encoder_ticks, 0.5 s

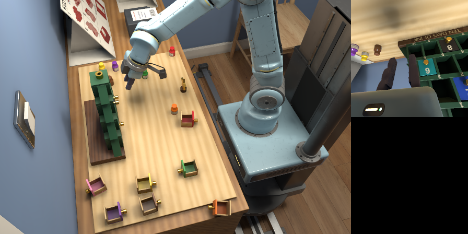R joints 26 13 11 117 -2 33 -28, 521 -112 924, 39 0 -92, 1 100 0, 28. Torso joints 380. Camera 552 618 1678, -16 -59 -79, -97 25 0
2339,2199,2174,3376,2028,2420,1730,28,380

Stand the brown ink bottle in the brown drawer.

2387,2354,2139,3128,1892,2696,1563,28,380
